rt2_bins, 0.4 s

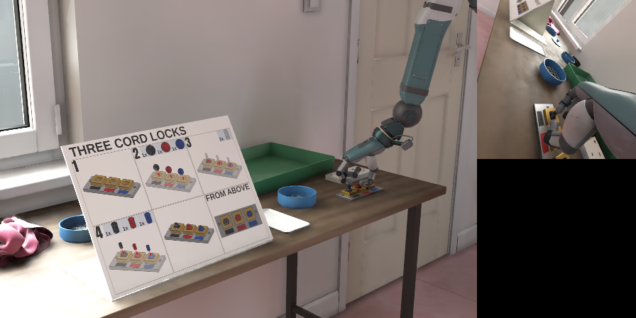R 549 64 30, 7 -2 -100, 99 14 7, 8, tips 18 31 106, 18 64 108, 6 43 74. Base. Camera 551 1752 563, 18 -95 -27, -98 -18 0

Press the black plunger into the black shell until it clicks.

0 128 127 126 128 129 128 233 128 128 128 128 128 128 128 128 128 128 128 128
